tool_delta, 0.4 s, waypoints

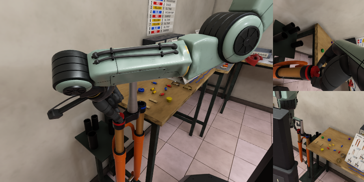R -55 315 407, 48 86 13, -26 0 97, 16, tips 18 32 148, 20 81 150, 8 53 77, -13 49 69. Base. Camera 622, 2 48 88, 100 -3 0

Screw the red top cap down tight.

R499501499519500532486t504523494i504476493m500500499r500501499
